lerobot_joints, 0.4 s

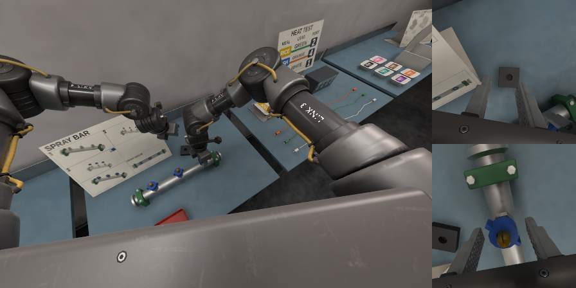R joints 90 -9 -127 89 -53 1 -105, 450 15 101, 0 0 -100, -92 -40 0, 59. L joints 95 23 -116 109 -57 -28 -22, 557 139 197, 42 -10 -90, -24 -97 0, 34. Torso joints 936. Base. Head -8 57. Camera 120 -9 739, 54 -8 -84, -14 -99 0
{"right_j1.pos": 90.5, "right_j2.pos": -9.2, "right_j3.pos": -126.8, "right_j4.pos": 88.6, "right_j5.pos": -53.1, "right_j6.pos": 1.3, "right_j7.pos": -105.3, "right_grip.pos": 53, "left_j1.pos": 94.7, "left_j2.pos": 22.8, "left_j3.pos": -115.5, "left_j4.pos": 109.4, "left_j5.pos": -57.3, "left_j6.pos": -27.7, "left_j7.pos": -21.5, "left_grip.pos": 31, "t1.pos": 935.9, "forward.pos": 0.0, "left.pos": 0.0, "turn_left.pos": 0.0, "pan.pos": -8.0, "tilt.pos": 56.9}

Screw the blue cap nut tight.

{"right_j1.pos": 90.4, "right_j2.pos": -9.1, "right_j3.pos": -126.7, "right_j4.pos": 88.8, "right_j5.pos": -53.2, "right_j6.pos": 1.1, "right_j7.pos": -104.8, "right_grip.pos": 4, "left_j1.pos": 94.7, "left_j2.pos": 22.8, "left_j3.pos": -115.5, "left_j4.pos": 109.5, "left_j5.pos": -57.3, "left_j6.pos": -27.7, "left_j7.pos": -21.4, "left_grip.pos": 31, "t1.pos": 935.9, "forward.pos": 0.2, "left.pos": 0.0, "turn_left.pos": 0.0, "pan.pos": -8.0, "tilt.pos": 56.9}
